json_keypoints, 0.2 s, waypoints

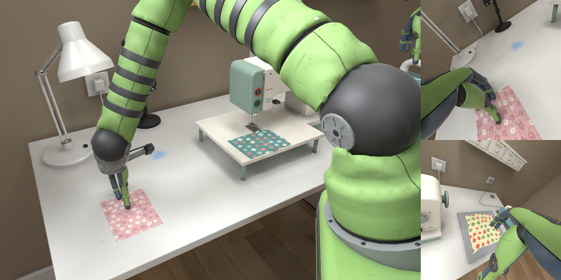R 740 13 317, 0 0 -100, 100 0 0, 118, tips 15 -28 141, 23 110 144, 6 110 144. L 243 738 16, -2 -7 -100, -71 -70 7, 33, tips 15 -17 147, 23 -65 143, 6 -65 143. Camera -355 335 608, 83 22 -51, 26 -97 -1
{"right": {"points": [740.3, 13.0, 437.1, 671.0, 12.8, 317.2, 809.1, 12.9, 317.0], "thumb": [15.1, -27.7, 140.8], "index": [23.2, 110.2, 143.8], "middle": [6.2, 110.4, 143.8]}, "left": {"points": [245.6, 746.5, 135.2, 224.1, 719.2, 17.3, 261.7, 756.5, 13.8], "thumb": [15.1, -16.7, 146.5], "index": [22.6, -64.8, 143.2], "middle": [6.0, -64.8, 143.1]}}

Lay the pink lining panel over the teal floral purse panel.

{"right": {"points": [740.8, 13.5, 437.6, 671.6, 13.4, 317.7, 809.7, 13.3, 317.5]}, "left": {"points": [244.5, 745.6, 132.5, 223.0, 716.7, 14.8, 261.5, 754.9, 11.0], "index": [22.7, -65.5, 143.6], "middle": [6.1, -66.1, 143.7]}}
